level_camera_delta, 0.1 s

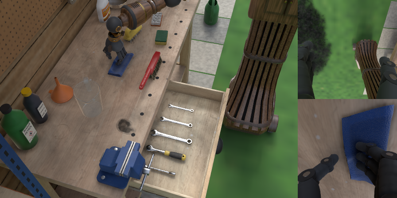R -238 1157 1207, -13 99 5, 92 13 -37, 35, tips 0 -27 145, 23 25 146, 0 25 146, -23 25 147. L 859 896 853, 0 100 0, -95 0 32, 126, tips 0 76 145, 23 -74 147, 0 -74 147, -23 -74 147. Camera 1350, -4 78 62, 100 5 0

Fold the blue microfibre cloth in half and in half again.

R492501501500500501499t500500500i500500500m500500500r500500500 L500500500
